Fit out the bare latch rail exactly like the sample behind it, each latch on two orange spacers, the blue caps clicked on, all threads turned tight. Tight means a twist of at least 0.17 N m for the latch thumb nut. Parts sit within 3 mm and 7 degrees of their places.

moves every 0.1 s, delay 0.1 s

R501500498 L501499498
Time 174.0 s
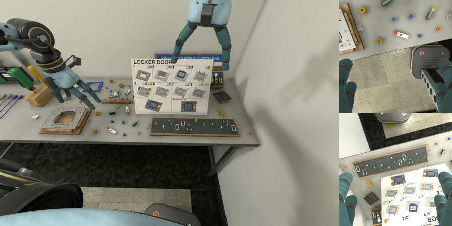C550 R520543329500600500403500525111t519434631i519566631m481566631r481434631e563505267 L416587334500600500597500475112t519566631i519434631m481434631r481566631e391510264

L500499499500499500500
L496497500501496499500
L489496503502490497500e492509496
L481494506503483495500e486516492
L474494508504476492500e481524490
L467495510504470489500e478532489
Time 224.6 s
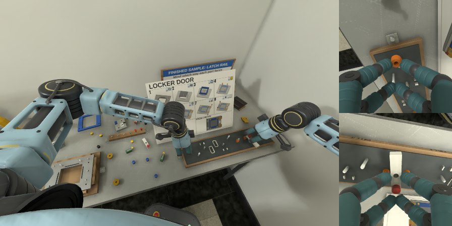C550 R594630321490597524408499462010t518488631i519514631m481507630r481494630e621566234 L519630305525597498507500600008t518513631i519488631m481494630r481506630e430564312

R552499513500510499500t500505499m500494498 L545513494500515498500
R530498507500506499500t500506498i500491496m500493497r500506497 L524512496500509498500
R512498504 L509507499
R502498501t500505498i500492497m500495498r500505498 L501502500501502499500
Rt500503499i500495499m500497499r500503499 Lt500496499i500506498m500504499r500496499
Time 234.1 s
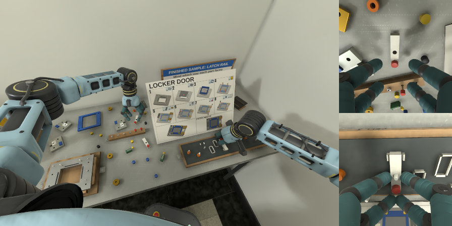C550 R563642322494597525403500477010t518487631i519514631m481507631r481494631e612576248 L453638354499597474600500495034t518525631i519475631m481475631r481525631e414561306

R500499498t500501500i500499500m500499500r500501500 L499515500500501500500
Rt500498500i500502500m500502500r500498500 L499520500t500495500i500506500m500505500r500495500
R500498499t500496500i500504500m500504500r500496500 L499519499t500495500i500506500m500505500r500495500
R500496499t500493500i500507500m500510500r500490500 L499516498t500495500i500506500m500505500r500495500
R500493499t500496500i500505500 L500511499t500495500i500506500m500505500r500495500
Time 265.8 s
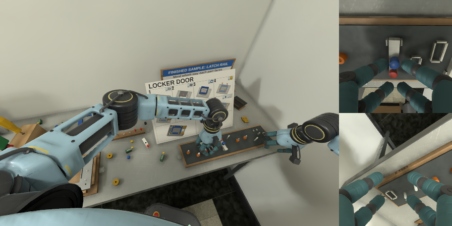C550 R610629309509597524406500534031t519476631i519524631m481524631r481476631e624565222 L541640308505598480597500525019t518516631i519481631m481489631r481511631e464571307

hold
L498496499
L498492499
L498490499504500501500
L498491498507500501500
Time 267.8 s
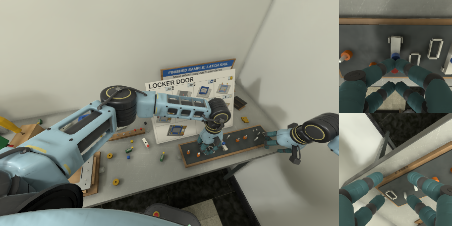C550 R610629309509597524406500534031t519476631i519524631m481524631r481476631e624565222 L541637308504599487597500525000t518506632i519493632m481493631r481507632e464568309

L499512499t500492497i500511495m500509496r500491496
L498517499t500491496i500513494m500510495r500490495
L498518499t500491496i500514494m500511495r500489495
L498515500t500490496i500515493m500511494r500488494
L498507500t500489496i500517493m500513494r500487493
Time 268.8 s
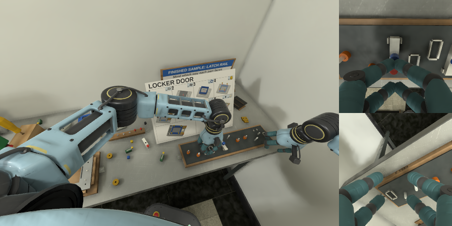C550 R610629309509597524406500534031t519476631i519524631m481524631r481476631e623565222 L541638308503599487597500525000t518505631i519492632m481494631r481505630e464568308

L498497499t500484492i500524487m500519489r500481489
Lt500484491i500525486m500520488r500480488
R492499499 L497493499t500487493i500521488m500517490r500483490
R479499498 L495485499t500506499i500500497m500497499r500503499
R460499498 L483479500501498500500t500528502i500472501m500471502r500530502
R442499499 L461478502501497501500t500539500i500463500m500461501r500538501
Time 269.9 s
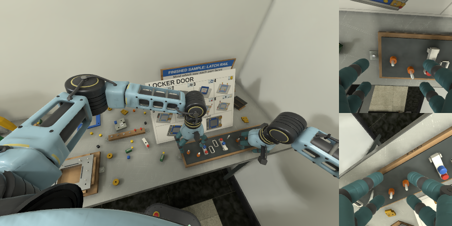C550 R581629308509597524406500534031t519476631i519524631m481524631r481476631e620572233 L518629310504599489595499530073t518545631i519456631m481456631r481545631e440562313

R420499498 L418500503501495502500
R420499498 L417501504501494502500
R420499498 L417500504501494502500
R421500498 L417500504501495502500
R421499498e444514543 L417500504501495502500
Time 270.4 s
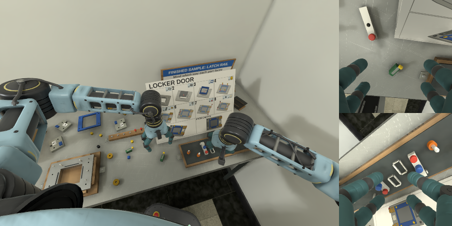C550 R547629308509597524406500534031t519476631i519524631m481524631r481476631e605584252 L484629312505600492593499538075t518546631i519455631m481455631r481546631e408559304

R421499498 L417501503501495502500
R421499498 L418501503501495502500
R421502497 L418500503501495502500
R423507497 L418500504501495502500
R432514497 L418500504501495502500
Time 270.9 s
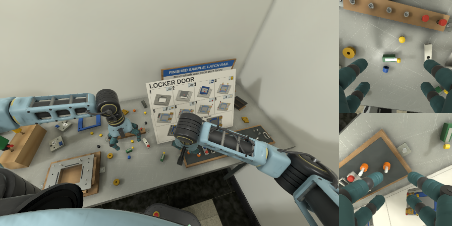C550 R514629308509597524406501534031t519476631i519524631m481524631r481476631e580588268 L450629315504600494590499544075t518546631i519454631m481455631r481546631e384555280

R449521498501499501500 L418500503501495502500
R468521498 L419499503502494502500
R485515499e486504498 L419499504502494502500e491494455
Re496501499 L419499503502494502500e494497462
L419499504502495502500
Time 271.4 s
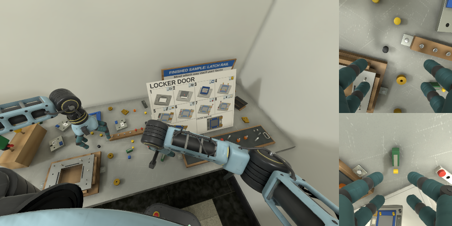C550 R494636308509597524406501533031t519476631i519524631m481524631r481476631e562590271 L416629317503600496586499551075t518546631i519454631m481455631r481546631e376550258

L419500504501495502500
R501500499 L418500504501495502500
L419504504502495502500
L420511503502495502500e500503502
L430519503502495502500
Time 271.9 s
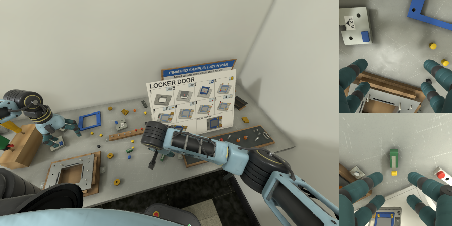C550 R494637308509597525406500533031t519476631i519524631m481524631r481476631e562591271 L382630320502600498582499558075t518546631i519454631m481455631r481546631e375549248

L448525502501496502500
L467524501501497503500
L484516500
hold
hold
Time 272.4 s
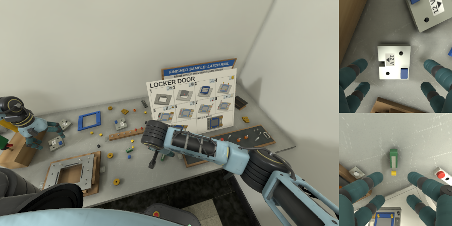C550 R494636308509597525406500533031t519476631i519524631m481524631r481476631e562590271 L361638321501600499579500562075t518546631i519454631m481455631r481546631e376550253

hold
hold
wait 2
L502499499
R502500498 L503499499
hold
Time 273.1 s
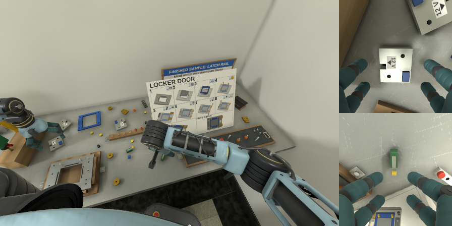C550 R494636308509597525406500533031t519476631i519524631m481524631r481476631e562590271 L361638321500600500579500562075t518546631i519454631m481455631r481546631e376550253

hold
R501499499
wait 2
R501507499t500504500i500495500m500495500r500504500 L500507498t500495500i500505500m500506500r500496500
R501515499 L500514498
R501520499t500504500i500495500m500495500r500504500 L500519498t500495500i500505500r500496500
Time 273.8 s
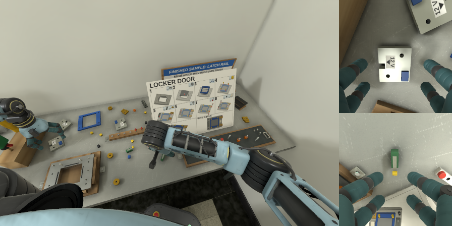C550 R494637308509597525406500533030t519477631i519523631m481523631r481477631e562591271 L361639321500600500579500562073t518545631i519455631m481455631r481545631e376550253

R501520499t500504500i500495500m500495500r500504500 L500519498t500495500i500505500m500505500r500495500
R501516499t500504500i500495500m500495500r500504500 L500515498t500495500i500505500m500505500
R501511499t500504500i500495500m500495500r500504500 L500510498t500495500i500505500m500505500r500495500
Rt500504500i500495500m500495500r500504500 L501505499t500495500i500505500m500505500r500495500
Rt500504500i500495500m500495500r500504500 Lt500495500i500505500m500505500r500495500
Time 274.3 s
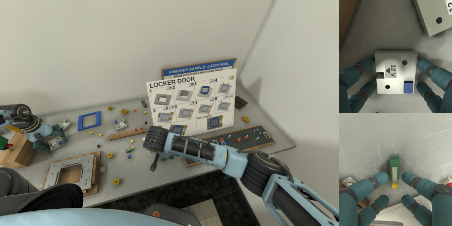C550 R494644308509597525406500533016t519483631i519516631m481516631r481483631e562593270 L361646321500600500579500562059t518537631i519462631m481463631r481539631e376551257

Rt500504500i500495500m500495500r500504500 Lt500501500i500505500m500505500r500495500
R501500499t500502500i500499500m500495500r500504500 Lt500501500i500500499m500499500r500495500
Rt500499500m500495500r500504500 Lt500495499i500506499m500506499r500494499
Rm500495500r500504500 L501498499t500486498i500517497m500518497r500482497
Rm500496500r500504500 L500493498t500480495i500529492m500530492r500471492
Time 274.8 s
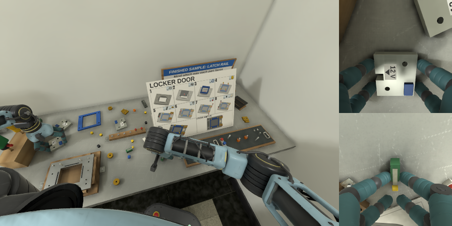C550 R494645308509597525406500533010t519487631i519513632m481508631r481489631e562593270 L361647321500600500579500562053t518535631i519465631m481465631r481535631e376551257

Rr500504500 L501485498501497499500t500480495i500532491m500531491r500469491
Rr500504500 L503473498501482499500
R501498498t500503499i500495498m500495498r500504498e499500499 L507463497500466500500e498496482
R501493498t500510496i500484493m500484492r500514493e498494502 L514458495500452500500e498496479
R502486499500503500500t500516493i500475487m500475485r500523486 L521459494500446500500e499497478
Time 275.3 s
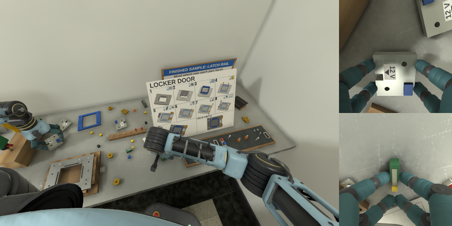C550 R494645308509597525406500533010t519486631i519512631m481506631r481492631e562593269 L362640320500600500567500574050t518532630i519466631m481467631r481533631e376550253

R508474499500518500500t500518491i500473484m500473482r500526483 L531470491500443500500
R516466499500536500500 L538482489499444499500
R527465499500549500500e500495504 L537491489499452499500
R538470498500556500500e510487509 L531496491499462499500
R546478498500558499500t500516492e522479513 L519498494500477500500
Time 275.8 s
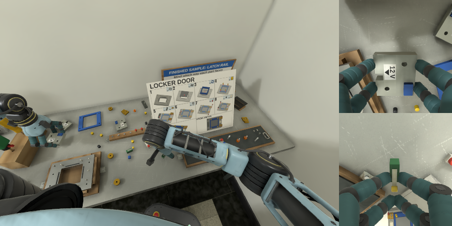C550 R497637308514597521417500555005t519488630i519510630m481503631r481494630e562592270 L372630318500600500502500600050t518532630i519466631m481467631r481533631e375549245

R551484498500559499500e530475512
R553491498500559499500e536473510 L504499498
R554495498500559499500e539472506 L502499498500499499500
R555497497500560499500e542469503
R555499497499560500500e544467499
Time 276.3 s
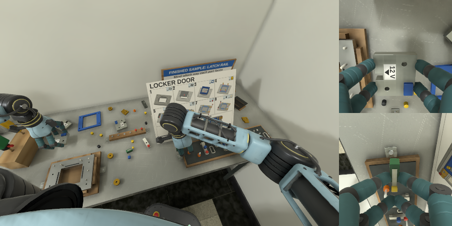C550 R519630307525597502493500600005t519488630i519510630m481503631r481494630e575582274 L378629316500600500475500597050t518532630i519466631m481467631r481533631e375549243

R555501497499560500500e545466495
R555505498499559500500e543477488
R553511498500559500500e539492481
R549518497500557500500e534504476 L500498499
R537522497500549499500
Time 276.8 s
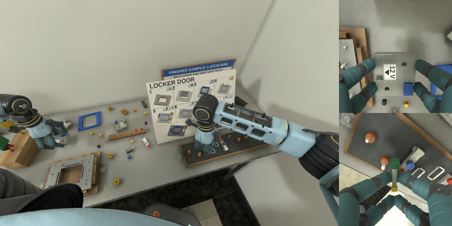C550 R541631306518597481571500570005t519488630i519510630m481503631r481494630e593572271 L378629316501600500475500597050t518532630i519466631m481467631r481533631e375549243

R525522497500538499500
R512515498500524499500
R505508499
hold
hold
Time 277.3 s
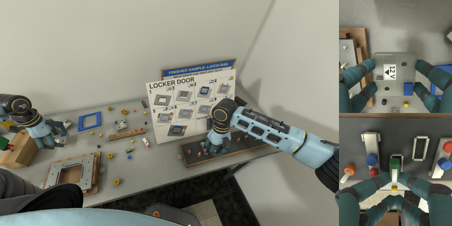C550 R551639305507596475597500525005t519488630i519510630m481503631r481494630e599575264 L378629316501600500475500597050t518532630i519466631m481467631r481533631e375549243

hold
R502499499496498499500
R503500499493497497500
R503501500493498497500
R502503500
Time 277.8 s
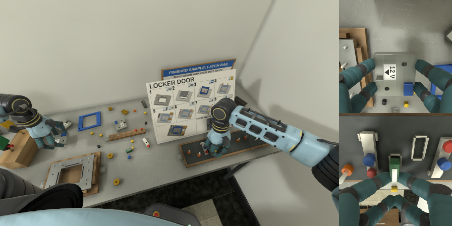C550 R551639305508595471597499526005t519488630i519510630m481503631r481494630e598575265 L378629316501600500475500597050t518532630i519466631m481467631r481533631e375549244

hold
R500502499
hold
R500501500
R501502500503500501500
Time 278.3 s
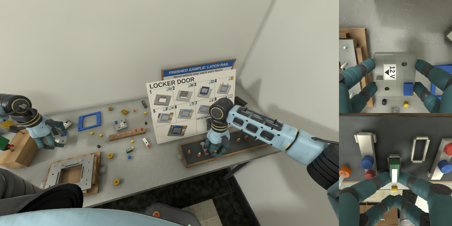C550 R552640306510594468596499527005t519488630i519510630m481503631r481494630e596576267 L378629316501600500475500597050t518532630i519466631m481467631r481533631e375549243

R501503499506500502500
R502504497509500503500
R502504496510500503500
R501503497
R500502498504500501500
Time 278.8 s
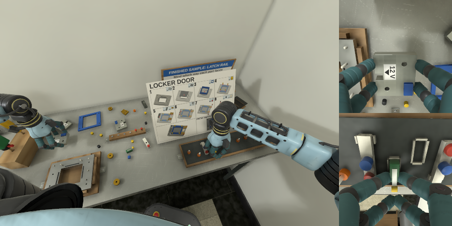C550 R552642305508597477596499527005t519488630i519510630m481503631r481494630e600576264 L378629316501600500475500597050t518532630i519466631m481467631r481533631e375549244

hold
R501500499
L501499499
hold
R501497499
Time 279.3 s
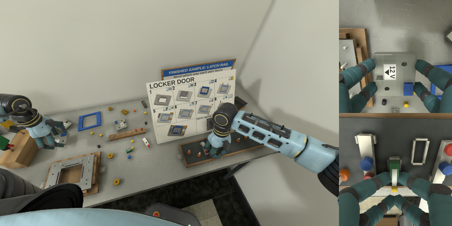C550 R552642305507598479596498527005t519488630i519510630m481503631r481494630e601576263 L378629316501600500475500597050t518532630i519466631m481467631r481533631e375549244

R501492499
R501490499
hold
hold
hold
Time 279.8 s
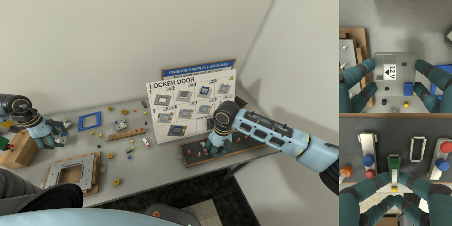C550 R552639305507598479596499527005t519488630i519510630m481503631r481494630e601575263 L378629316501600500475500597050t518532630i519466631m481467631r481533631e375549243

hold
R500499499491500498500
R500499500483499495500
R500500500484499496500
R500501500
R500502500497500499500
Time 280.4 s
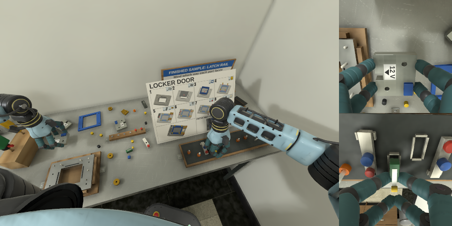C550 R552639305511593466596499528005t519488630i519510630m481503631r481494630e596576267 L378629316501600500475500597050t518532630i519466631m481467631r481533631e375549244

R500501499
R500501500
R500501500501500500500
R500502500503500501500
R501503499506500502500
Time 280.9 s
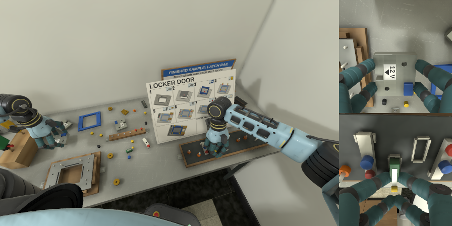C550 R552640306512592463596499528005t519488630i519510630m481503631r481494630e594576268 L378629316501600500475500597050t518532630i519466631m481467631r481533631e375549244

R501504497509500502500
R502504495510500503500t499516493i501473483r500525484
hold
hold
hold
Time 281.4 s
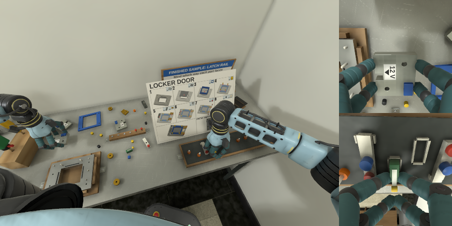C550 R552642305509596474596498527005t519488630i519510630m481503631r481494630e599577265 L378629316501600500475500597050t518532630i519466631m481467631r481533631e375549244

R500500498501500500500
hold
hold
hold
Rt500508497i500486493m500486492r500514493 L515498498
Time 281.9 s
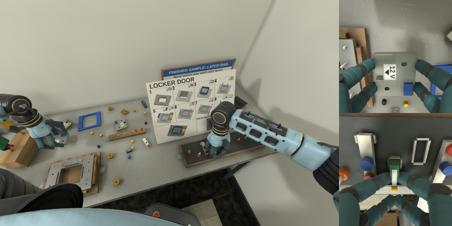C550 R552642305509596475596498527005t518488630i519510630m481503631r481494630e599577264 L378629316501600500475500597050t518532630i519466631m481467631r481533631e375549243

R501499499t500501500i500501500m500499500r500499500 L532498497
R501498499t500498500i500502500m500502500r500498500 L555498496
R501498499t500496500i500503500m500504500r500496500 L570498495e500503514
R501496499t500496500i500503500e500496502 L580498494e500505520
R501494499m500503500e501494502 L584499494500500500500e501507529
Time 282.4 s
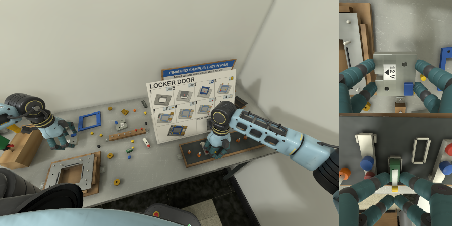C550 R552641305509596475596498527011t518485630i519513631m481506631r481490631e599577264 L393629315500600500475500597050t518532630i519466631m481467631r481533631e375548245

R501488499t500500501i500502500m500509500r500495500 L585499494
R503482500500499500500i500502500m500509500r500495500 L585499494
R518473504500492500500r500495500 L584499493
R535468509500485501500 L585499493
R553475513500480501500t500499500i500501500 L585499493
